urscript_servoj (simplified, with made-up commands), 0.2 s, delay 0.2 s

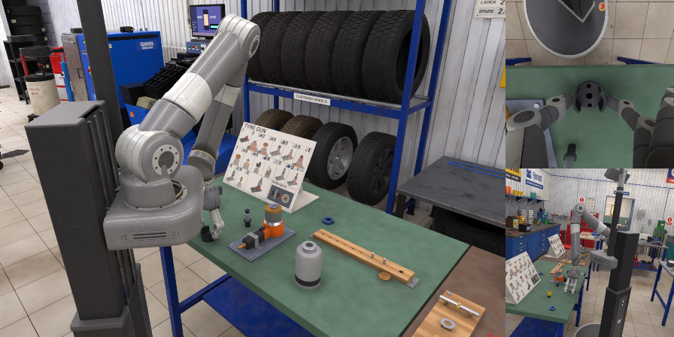R joints -43 50 29 137 -105 25 30, 156 318 37, -1 1 -100, -58 81 2, 55, tips 0 -41 176, 30 122 159, 0 38 178, -30 124 157. Torso joints 919. Base. Camera 229 -784 752, 8 91 -40, 100 -9 -2
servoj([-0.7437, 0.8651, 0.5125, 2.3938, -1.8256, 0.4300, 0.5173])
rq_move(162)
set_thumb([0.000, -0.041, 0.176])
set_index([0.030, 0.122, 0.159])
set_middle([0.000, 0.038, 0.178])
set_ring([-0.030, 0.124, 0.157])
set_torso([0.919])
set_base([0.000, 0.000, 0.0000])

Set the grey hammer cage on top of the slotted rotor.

rq_move(196)
set_thumb([0.000, -0.028, 0.173])
set_index([0.030, 0.116, 0.165])
set_middle([0.000, 0.017, 0.173])
set_ring([-0.030, 0.117, 0.163])
set_base([0.000, 0.000, 0.0001])
